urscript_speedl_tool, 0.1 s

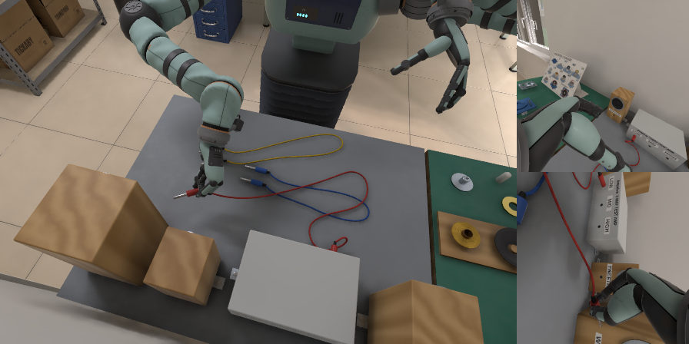R -116 549 278, -57 79 -21, 35 0 -94, 2, tips 13 28 104, 13 49 106, 5 36 59. L 287 333 371, -63 62 -47, -66 -11 74, 81, tips 13 10 103, 18 -89 104, 3 -89 105. Base. Camera 635, 2 86 51, 100 -3 0

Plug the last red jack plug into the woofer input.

speedl(in_tool([-0.158, -0.096, -0.032, -0.56, -0.02, -0.73]), a=5) # right
rq_move(255) # right
set_thumb([0.010, 0.012, -0.013]) # right
set_index([0.007, -0.016, -0.012]) # right
set_middle([0.000, 0.001, -0.015]) # right
speedl(in_tool([0.001, 0.003, 0.001, 0.00, 0.00, 0.00]), a=5) # left
rq_move(0) # left
set_thumb([0.000, 0.000, 0.000]) # left
set_index([0.000, 0.000, 0.000]) # left
set_middle([0.000, 0.000, 0.000]) # left
set_base([0.000, 0.000, 0.00])
